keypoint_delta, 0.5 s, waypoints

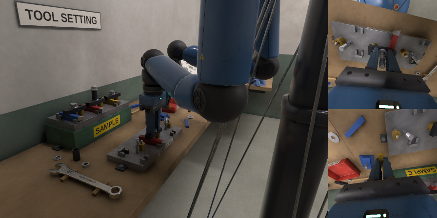R 10 275 849, -18 98 10, -45 0 -89, 11. L -29 304 672, 0 100 0, -44 0 -90, 25. Base. Camera 375, 1 33 94, 100 -3 0

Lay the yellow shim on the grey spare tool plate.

R500500500498499496502499504 L501500501491500485505501512 B500500500
